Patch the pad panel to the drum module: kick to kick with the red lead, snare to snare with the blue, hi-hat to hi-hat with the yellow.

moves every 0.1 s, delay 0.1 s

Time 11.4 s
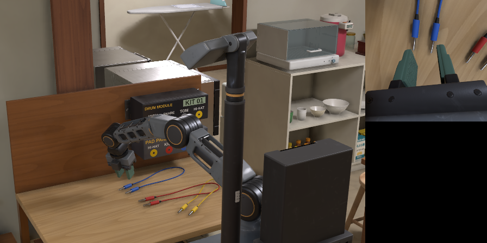C519 R445727759517593533589500455034e499659690

R497508507502502500500
hold
R499499500
hold
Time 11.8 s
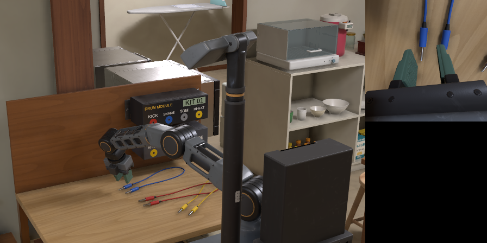C519 R443732763519592534587500451034e496667692

hold
R504505510504500498500
R508511519508499495500
R509518521509499495500
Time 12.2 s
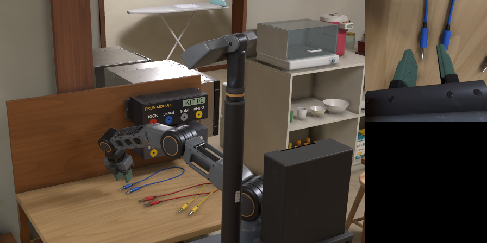C519 R444732765520591536587500452034e496668692

R507519517508499496500
R505518511505500497500
R502514505502500499500
R500507501
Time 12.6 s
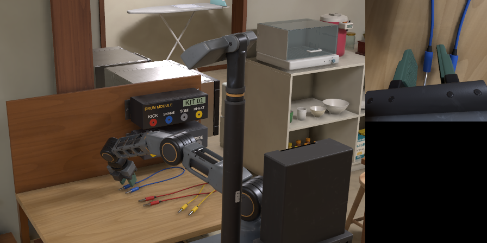C519 R447740772525585546588499452034e495675695

hold
hold
R500500500500500500466
hold
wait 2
